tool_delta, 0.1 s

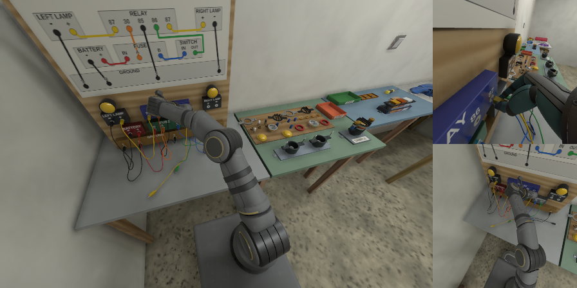R -156 449 625, -17 77 62, 96 0 27, 1, tips 12 29 104, 13 47 106, 6 38 53. Base. Head -15 48. Camera 669, 0 74 67, 100 0 0

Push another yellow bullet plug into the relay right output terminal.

R507498507500500500499t506529486i506472483m500500500 B500500500 E500500
